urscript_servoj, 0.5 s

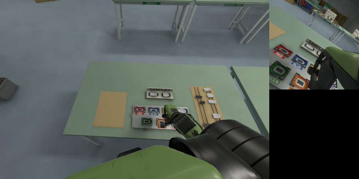R joints -36 29 130 -60 45, 296 -270 120, 1 5 -100, 94 -34 0, 9, tips 17 30 106, 18 64 109, 6 45 64, -10 42 57. Torso joints 840. Base. Camera 116 -21 799, 52 -16 -84, -29 -96 0
servoj([-0.6341, 0.5037, 2.2642, -1.0468, 0.7823])
rq_move(231)
set_thumb([0.017, 0.030, 0.106])
set_index([0.018, 0.064, 0.109])
set_middle([0.006, 0.045, 0.064])
set_ring([-0.010, 0.042, 0.057])
set_torso([0.840])
set_base([0.000, 0.000, 0.0000])

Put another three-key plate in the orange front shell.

servoj([-0.5870, 0.3740, 1.9512, -0.7574, 0.6952])
rq_move(255)
set_thumb([0.017, 0.032, 0.104])
set_index([0.019, 0.059, 0.107])
